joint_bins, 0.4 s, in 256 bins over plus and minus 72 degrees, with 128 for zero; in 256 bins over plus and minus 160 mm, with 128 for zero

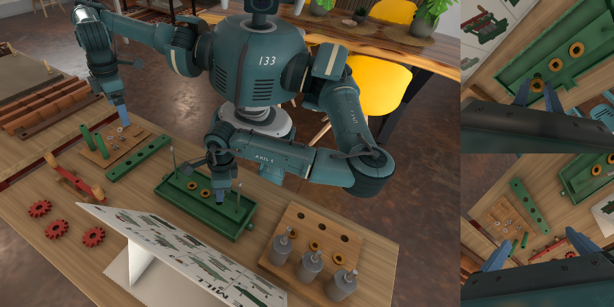R joints 142 78 -124 131 -71 97 -96, 309 -308 1028, 0 0 -100, 54 84 0, 110. L joints 86 24 -93 114 84 -87 30, 360 37 889, 1 0 -100, -87 -49 0, 28. Torso joints 359. Base. Camera 740 201 1475, -66 -24 -72, -38 92 5

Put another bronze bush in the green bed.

128 128 128 128 128 128 128 255 126 128 126 127 125 130 128 1 128 128 128 128
